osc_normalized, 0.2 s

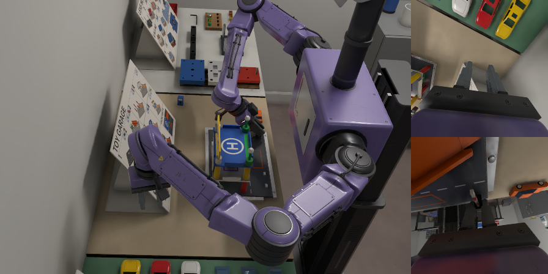R 200 -200 36, -67 -1 -74, 2 -100 0, 15. L 538 241 173, 0 0 -100, 96 27 0, 34. Base. Camera 438 909 1058, -3 -72 -69, -100 -1 6

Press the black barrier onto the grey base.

[0.000, 0.000, 0.000, 0.000, 0.000, 0.000, 0.99, 0.000, 0.000, 0.000, 0.000, 0.000, 0.000, 0.28, 0.000, 0.000, 0.000]
